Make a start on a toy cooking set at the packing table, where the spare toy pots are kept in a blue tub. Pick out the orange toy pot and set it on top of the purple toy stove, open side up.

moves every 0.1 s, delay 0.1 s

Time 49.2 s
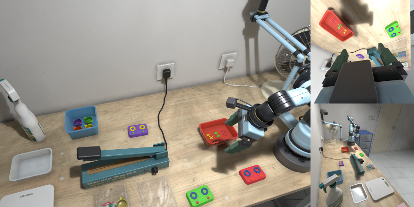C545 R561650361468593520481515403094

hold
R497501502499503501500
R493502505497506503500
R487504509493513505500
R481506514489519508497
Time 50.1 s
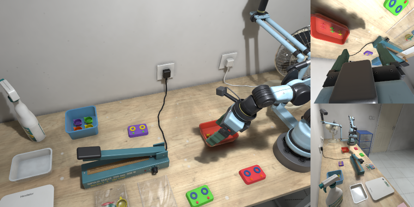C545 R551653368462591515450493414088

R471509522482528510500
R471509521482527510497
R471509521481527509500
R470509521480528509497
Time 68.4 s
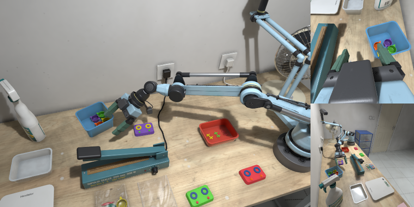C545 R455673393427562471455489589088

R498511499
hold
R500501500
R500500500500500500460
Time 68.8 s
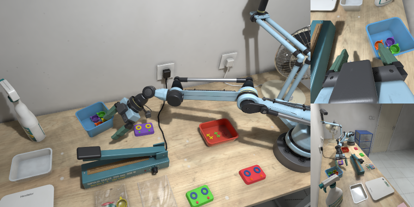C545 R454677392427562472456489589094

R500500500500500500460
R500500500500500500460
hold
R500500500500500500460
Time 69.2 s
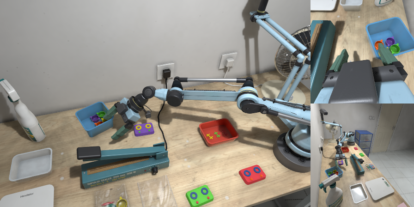C545 R453677392427562472456489589090

R500500500500500500460
R500500500500500500460
R500500500500500500460
R500500500500500500467
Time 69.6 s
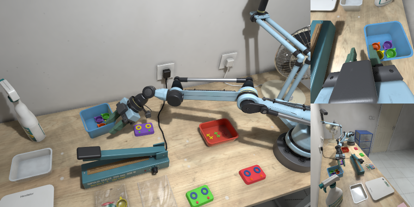C545 R453677392427562472456489589032

hold
hold
hold
hold
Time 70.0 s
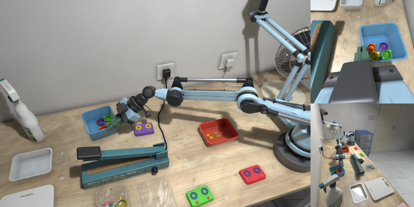C545 R453677392427562472456489589003

hold
R504500497500502499500
R509500494500504499500
R516500490500507499500
R522501488500510499500
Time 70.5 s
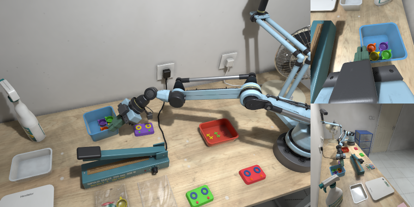C545 R455677391427563473458489590003

R525500486500511499500
R524500485500510500500
R519500489500508500500
R513500492500506500500
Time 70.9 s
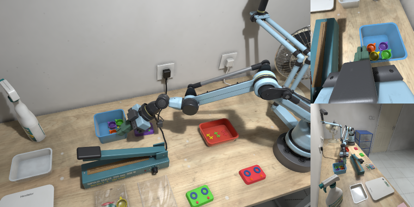C545 R465677386423562485472489595003

R507500496
hold
hold
hold
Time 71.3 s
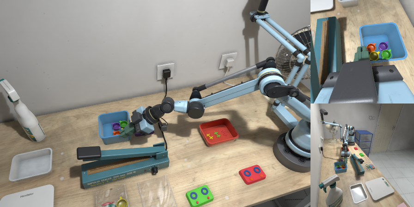C545 R468677384423562488476489596003

R500500500500500500510
hold
hold
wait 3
R499496500
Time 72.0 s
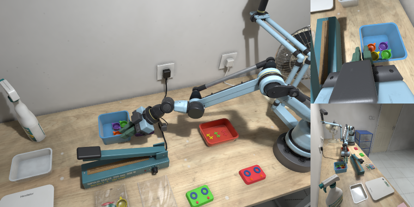C545 R467677384423562488476489596013

R499488500
R497484501499500497500
R494484505496500493500
R490489510493500488500
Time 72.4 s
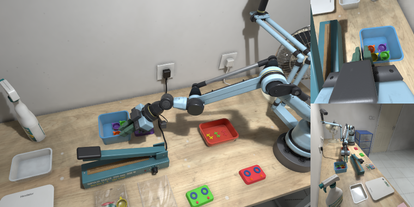C545 R467674384424563488476490596013

R487496513491500485500
R487505512492500486500
R488515509494500489500
R491521504496500493500
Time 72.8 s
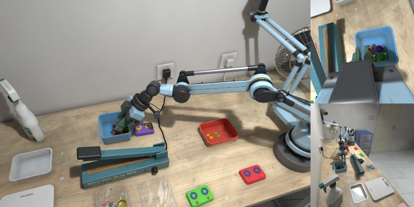C545 R462672389437575480475505597013

R494521501
R497515499
R498508499
hold
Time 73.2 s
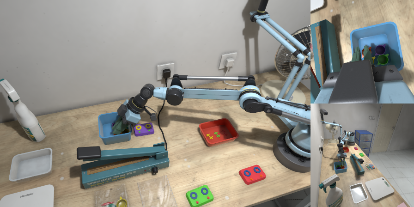C545 R460679389441578478475509597013

hold
hold
R500501500
R501503500
R501505499
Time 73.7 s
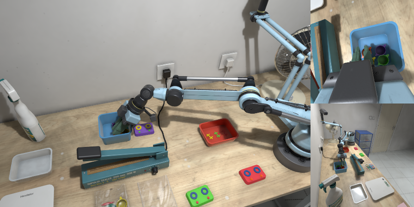C545 R460680389441577478475509597013

R501506499
R500507499
R500507500
R500506500
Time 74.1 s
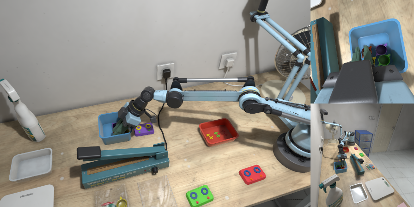C545 R460682389441577478475509597013

R500506499
R500506499
R500507500
R500506500
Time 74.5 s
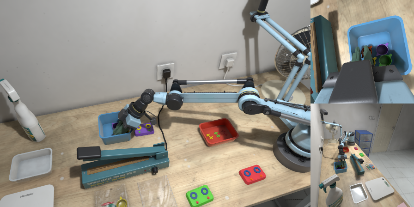C545 R460685389441577478475509597013

R500505500
R500503500
hold
hold
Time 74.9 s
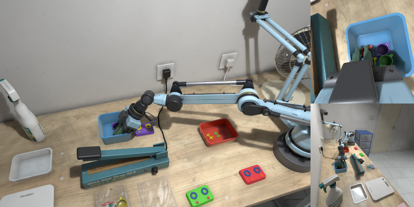C545 R460687389441577478475509597013

R500500500500501500493
hold
hold
hold
hold
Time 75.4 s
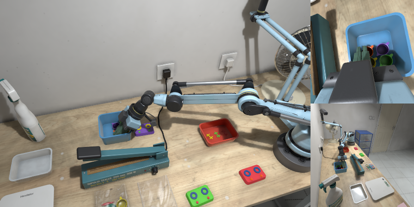C545 R460687389440577478476509597005

hold
R500493501500500500497
R500484501
R503471503
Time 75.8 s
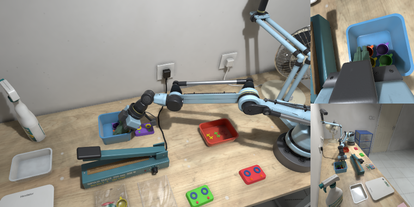C545 R460685389440577478476509597004

R507464504500500500507
R518464508
R529470511
R540483514
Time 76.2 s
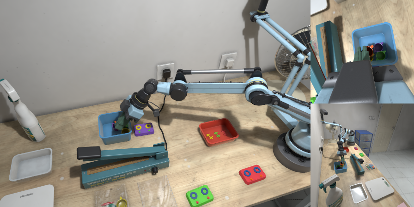C545 R464672391440577479476509597004

R545495514500499501500
R548504515
R546509514
R536518511
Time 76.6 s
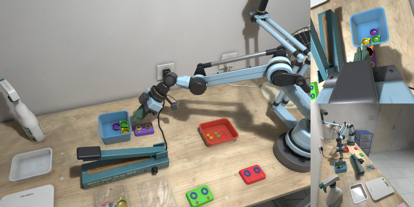C545 R482670397439576478476508597005

R525525508
R514526505
R507521503500500500500
R502512501
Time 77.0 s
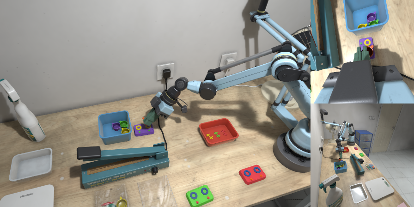C545 R491678399439576478476508597005

hold
hold
hold
R500502500
R500505500
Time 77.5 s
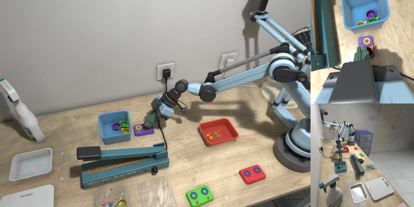C545 R491681400439576478476508597005

R500506500
R500506500500500500510
R500504500500500500509
hold
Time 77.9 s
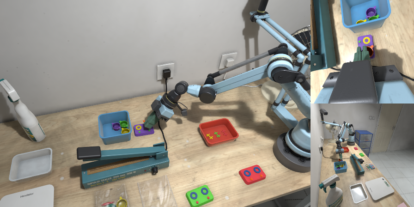C545 R491683400439576478476508597005

hold
hold
hold
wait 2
R500491500
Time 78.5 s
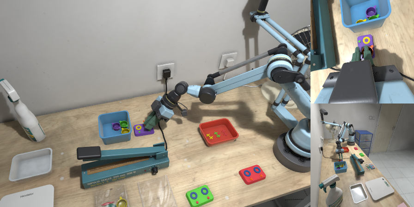C545 R491683400439576478476508597014

R499483499500501499513
R496481496500504497500
R492485491501507494534
R488493487502511491500
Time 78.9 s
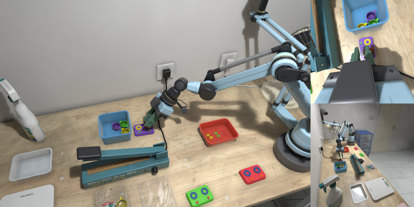C545 R490678399441578480479509597026

R485500484503515489520
R484504483503517489500
R484505484504518490500
R484507489504517491500
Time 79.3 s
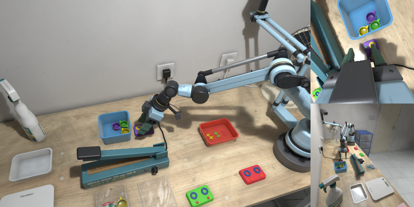C545 R485677393450586494500507600053

R484508494504515492500
R487507498503512494500
R491505499502508496500
R496503500501504498500
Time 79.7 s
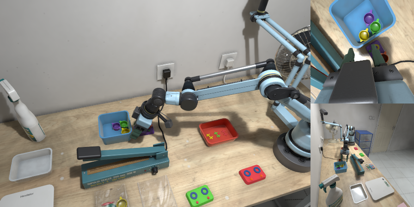C545 R479680390459591507519501598053

hold
R500501500
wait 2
R495500501500500501500
R491500502501500502500
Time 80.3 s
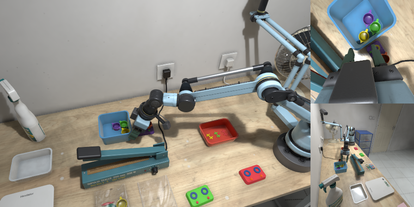C545 R478681390460591508521500598053

R487500503501500503500
R485501503501499505500
R481501504501498508500
R478501505502498510500
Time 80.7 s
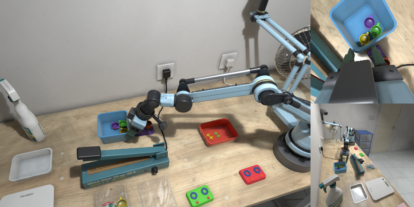C545 R474681391457590509521500598053

R477501506502498511500
R477501505502498511500
R481501504502498510500
R486500503502498507500
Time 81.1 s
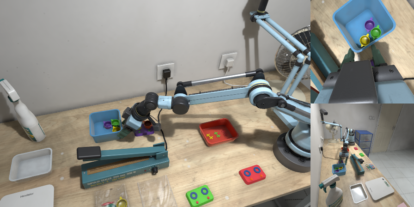C545 R465681393445583510518500598053

R492500502501499504500
hold
hold
hold
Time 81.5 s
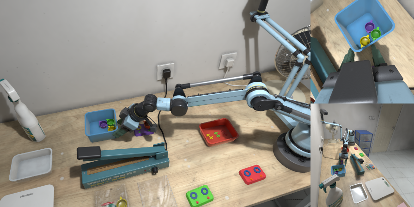C545 R461682394439579510516500599053

R496500500500500503500
R491500501501499506500
R483500502501499510500
R478500503502499513500
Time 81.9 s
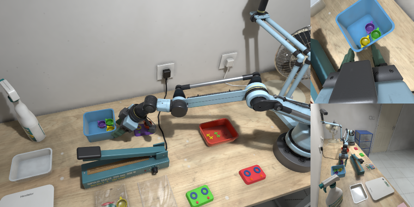C545 R459681394435575510516500599053

R475499503502499514500
R475499503502498514500
R480499503502498512500
R487499502502499509500
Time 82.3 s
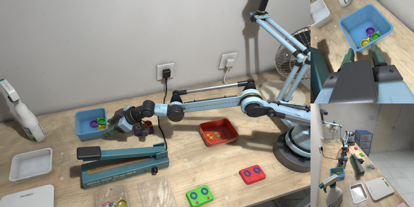C545 R450681395422562510514500599053

R498498499501500505500
R507498497500500503463
R512498495
R511498496
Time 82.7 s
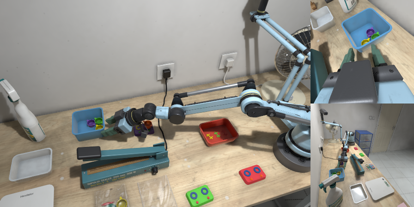C545 R449681395418557511513500599053

R508498497
R503499499500500500500
hold
hold
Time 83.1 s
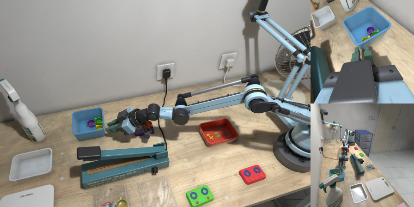C545 R452680394418556511513500599016

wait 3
R496500501500500501500
R492500502
R489500503501500502500
R488500504501500502500
